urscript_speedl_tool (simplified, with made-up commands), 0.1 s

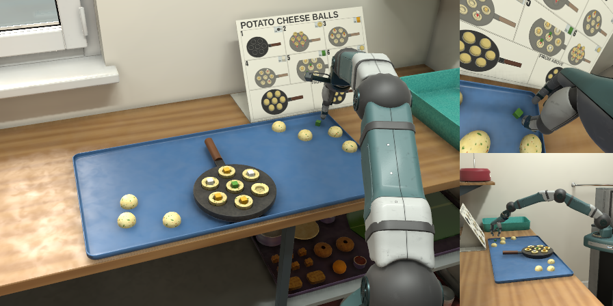R 279 721 1261, -13 99 3, 22 0 98, 16, tips 15 25 124, 15 68 125, 6 44 74. Base. Camera 775, 0 57 82, 100 -1 0

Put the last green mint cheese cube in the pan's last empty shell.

speedl(in_tool([0.029, -0.003, 0.056, 0.00, 0.00, 0.00]), a=5)
rq_move(213)
set_thumb([0.000, 0.000, 0.000])
set_index([0.000, 0.000, 0.000])
set_middle([0.000, 0.000, 0.000])
set_base([0.000, 0.000, 0.00])
